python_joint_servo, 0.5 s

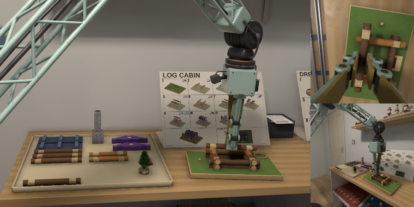R joints 59 41 86 1 55 39, 473 -735 927, 0 2 -100, 99 -16 0, 17. Torso joints 18. Base. Camera -664 -278 1355, 95 -17 -25, -17 -98 3
arm.servo_j([1.035, 0.712, 1.495, 0.019, 0.953, 0.682])
arm.gripper.move(0.017)
torso.move(0.018)
base.move(0.000, 0.000, 0.000)

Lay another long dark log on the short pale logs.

arm.servo_j([1.042, 0.737, 1.492, 0.007, 0.913, 0.685])
arm.gripper.move(0.010)
